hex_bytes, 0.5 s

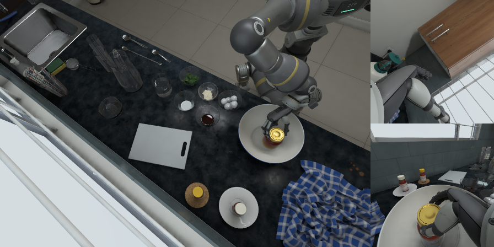R 262 773 258, 5 71 -70, -100 0 -7, 52, tips 12 7 105, 21 72 105, 6 72 105, -8 33 51, -17 33 46. L 439 351 296, -83 -17 -53, -54 -1 84, 81, tips 13 10 103, 18 -89 104, 3 -90 105, -11 -90 102, -24 -88 86. Camera 877, -12 92 38, 99 13 0

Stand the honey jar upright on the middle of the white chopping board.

A678055A987D7F97878958188157F28008008008008008008027FE7EB7FC80E7EB800800800800800800000800800800800800800800800800800800800800800800
